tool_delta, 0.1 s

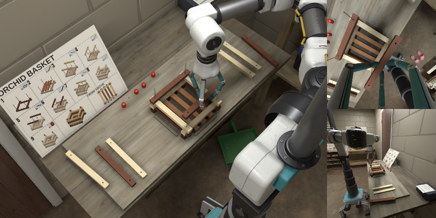R 126 1084 706, 4 100 -7, 71 -8 -70, 26, tips 0 -16 198, 17 11 199, -18 11 201. Base. Camera 1264, -1 85 52, 100 1 0

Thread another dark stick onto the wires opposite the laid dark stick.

R500499505500500500485t500516495i494487496m506487497 B500500500
